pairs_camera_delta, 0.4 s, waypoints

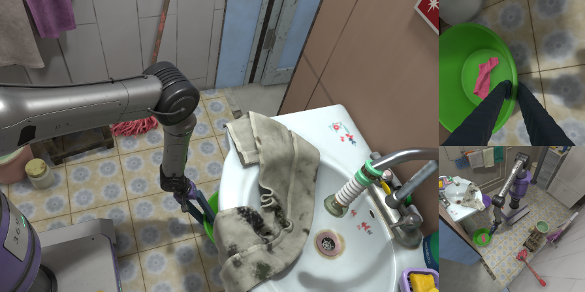R -50 316 1586, 27 52 81, -96 15 22, 2. Camera 1580, 10 -54 -83

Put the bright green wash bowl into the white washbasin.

position x=-3 y=-12 z=-10 rotation rx=+0.1 ry=-0.2 rz=-0.5 grip=-1
